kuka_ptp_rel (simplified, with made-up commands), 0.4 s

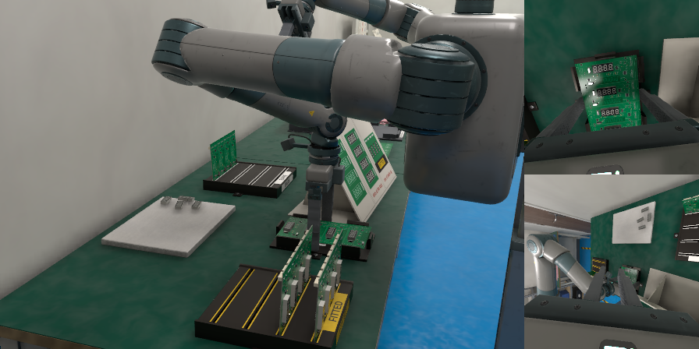R joints 104 64 -84 112 -47 70 48, 510 -200 367, -2 71 -71, 1 -71 -71, 30. L joints 96 -2 -117 128 -103 65 -40, 329 -53 22, 0 0 -100, 16 -99 0, 128. Torso joints 667. Base. Camera -68 1005 516, 44 -85 -30, -89 -46 1

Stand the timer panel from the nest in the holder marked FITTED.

L: GRIP(100.0)
